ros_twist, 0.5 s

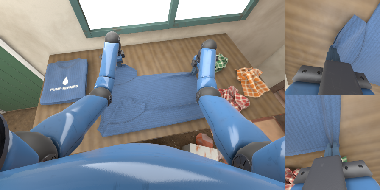R 664 -335 825, 0 0 -100, 98 21 0, 6. L 677 188 866, 11 2 -99, -93 -35 -11, 2. Base. Camera 95 3 1524, 47 2 -88, 4 -100 0

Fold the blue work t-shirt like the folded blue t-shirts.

right_twist: {linear: {x: -0.014, y: -0.005, z: 0.018}, angular: {x: 0.00, y: 0.00, z: 0.00}}
right_gripper: {position: 0.007}
left_twist: {linear: {x: -0.059, y: -0.014, z: 0.070}, angular: {x: 0.04, y: -0.16, z: -0.08}}
left_gripper: {position: 0.000}
cmd_vel: {linear: {x: 0.000, y: 0.000}, angular: {z: 0.000}}
